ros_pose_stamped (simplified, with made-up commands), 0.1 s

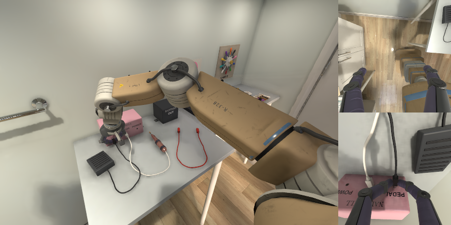R 617 -198 49, 44 -5 -89, 11 99 0, 7, tips 0 -11 145, 0 13 146. L 359 254 333, 0 0 -100, 0 -100 0, 126, tips 0 75 146, 0 -74 147. Base. Head -42 32. Camera 99 -60 490, 63 -57 -53, -67 -74 0
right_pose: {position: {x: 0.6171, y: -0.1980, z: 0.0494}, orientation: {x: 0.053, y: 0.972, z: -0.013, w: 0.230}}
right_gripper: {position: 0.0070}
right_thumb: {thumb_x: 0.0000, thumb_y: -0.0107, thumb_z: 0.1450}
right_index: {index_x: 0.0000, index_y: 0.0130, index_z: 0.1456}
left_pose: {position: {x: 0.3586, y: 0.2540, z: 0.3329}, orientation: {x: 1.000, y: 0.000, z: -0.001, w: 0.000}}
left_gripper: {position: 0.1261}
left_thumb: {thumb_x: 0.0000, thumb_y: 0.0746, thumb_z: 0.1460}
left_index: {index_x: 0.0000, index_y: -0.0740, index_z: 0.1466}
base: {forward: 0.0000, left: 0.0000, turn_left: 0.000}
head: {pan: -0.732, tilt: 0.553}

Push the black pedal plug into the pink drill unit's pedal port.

right_pose: {position: {x: 0.6317, y: -0.1999, z: 0.0497}, orientation: {x: 0.053, y: 0.971, z: -0.014, w: 0.232}}
right_gripper: {position: 0.0000}
right_thumb: {thumb_x: 0.0000, thumb_y: 0.0063, thumb_z: 0.1370}
right_index: {index_x: 0.0000, index_y: -0.0131, index_z: 0.1321}
left_pose: {position: {x: 0.3583, y: 0.2543, z: 0.3328}, orientation: {x: 1.000, y: 0.000, z: -0.001, w: 0.000}}
base: {forward: -0.0001, left: 0.0000, turn_left: 0.000}
head: {pan: -0.729, tilt: 0.553}
